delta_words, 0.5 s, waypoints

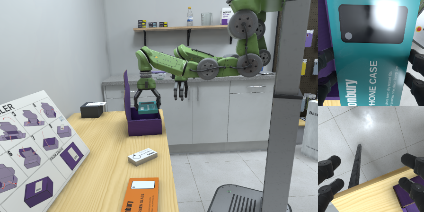R 121 281 1238, -3 100 -7, -34 -7 -94, 79, tips 18 -47 147, 18 48 147, -18 48 147, -18 -48 146. L -69 286 1065, 1 100 0, 100 -1 8, 89, tips 18 53 147, 18 -52 148, -18 -52 148, -18 53 147. Base. Camera 404, -1 26 97, 100 4 0

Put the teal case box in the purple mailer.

R right 0 tipaway 0 open 1t500500500i500500500m500500500r500500500 L left 15 down 67 away 15 cw 3 close 15t500494500i500510500m500508500r500489500 B500500500
